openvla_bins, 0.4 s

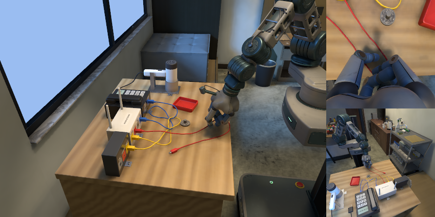R 209 63 1018, -23 77 60, 82 -18 54, 18, tips 0 -18 157, -16 0 127, 0 19 158, 23 0 96. Camera 638, -3 -84 -54

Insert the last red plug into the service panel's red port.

128 125 126 128 128 128 40 128 128 128 128 128 128 128 128 128 128 128 128
